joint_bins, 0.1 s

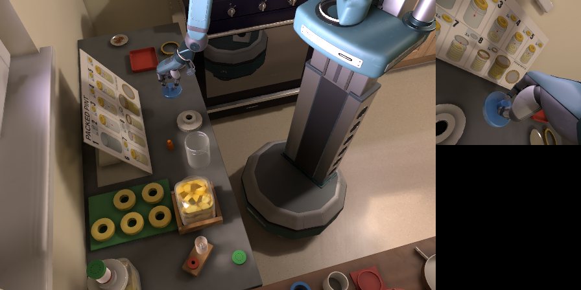R joints 49 66 105 -27 0, 426 -391 909, 0 0 -100, 67 -75 0, 8, tips 15 30 124, 16 61 125, 7 45 62. Torso joints 870. Base. Camera 868 432 1828, -36 -44 -82, -76 65 -2

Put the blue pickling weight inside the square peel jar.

122 118 138 127 127 0 128 128 128 128 128 128 128 128 128 128 128 128 128
